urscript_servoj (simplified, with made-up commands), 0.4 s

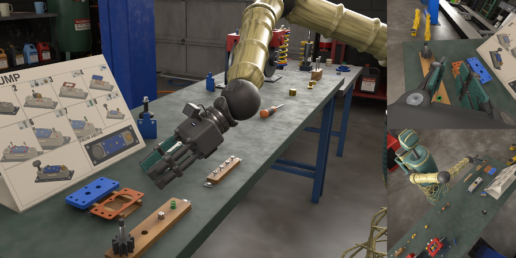R joints 113 -10 70 96 43 42 93, 649 495 105, 56 64 -53, 75 -66 0, 30. Torso joints 468. Camera 326 1094 453, 35 -87 -36, -93 -38 0
servoj([1.9690, -0.1819, 1.2131, 1.6689, 0.7540, 0.7391, 1.6259])
rq_move(186)
set_torso([0.468])

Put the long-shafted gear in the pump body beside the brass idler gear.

servoj([1.9490, -0.3540, 1.2309, 1.4766, 0.8272, 0.7285, 1.5749])
